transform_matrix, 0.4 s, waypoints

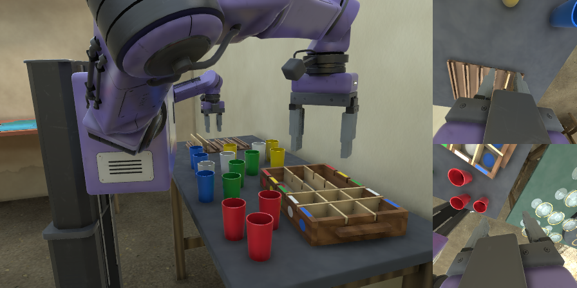R 399 -263 248, 0 0 -100, 74 -67 0, 75. L 270 568 123, 1 -1 -100, -97 -24 -1, 42. Base. Camera 183 -761 384, 7 97 -24, 100 -8 -3
right matrix: 0.669 0.743 0.001 0.399 0.743 -0.669 0.000 -0.263 0.001 0.001 -1.000 0.248; gripper: 0.075
left matrix: 0.235 -0.972 0.007 0.270 -0.972 -0.235 -0.006 0.568 0.007 -0.006 -1.000 0.123; gripper: 0.042
base: 0.000 0.000 0.000

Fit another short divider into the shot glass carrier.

right matrix: 0.669 0.743 0.001 0.400 0.743 -0.669 0.000 -0.263 0.001 0.001 -1.000 0.248
left matrix: 0.218 -0.976 0.002 0.193 -0.976 -0.218 0.001 0.691 0.000 -0.002 -1.000 0.123
